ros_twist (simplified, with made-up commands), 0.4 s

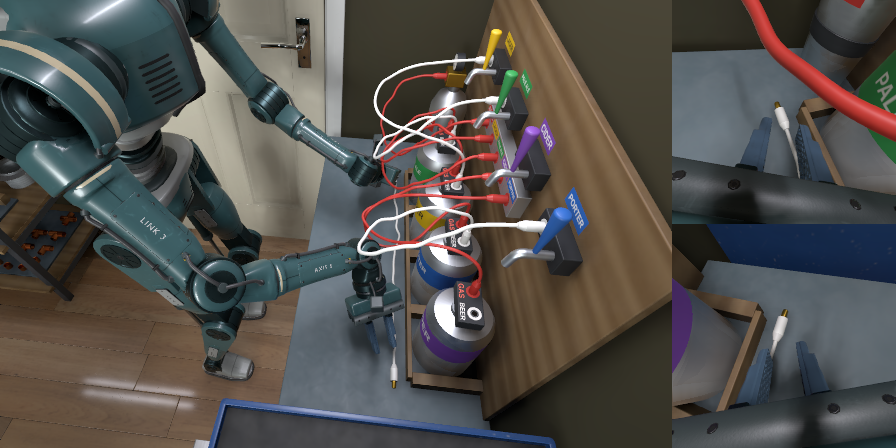R 538 -266 55, 31 -58 -76, -89 -45 -2, 28. L 545 271 66, 39 71 -58, 88 -47 2, 28. Base. Camera 454 -582 839, -5 63 -78, 99 10 2

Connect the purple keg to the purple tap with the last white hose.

right_twist: {linear: {x: 0.015, y: -0.010, z: -0.002}, angular: {x: -0.05, y: 0.03, z: 0.01}}
right_gripper: {position: 0.028}
left_twist: {linear: {x: 0.013, y: 0.003, z: -0.007}, angular: {x: -0.01, y: 0.04, z: 0.00}}
left_gripper: {position: 0.028}
cmd_vel: {linear: {x: 0.000, y: 0.000}, angular: {z: 0.000}}
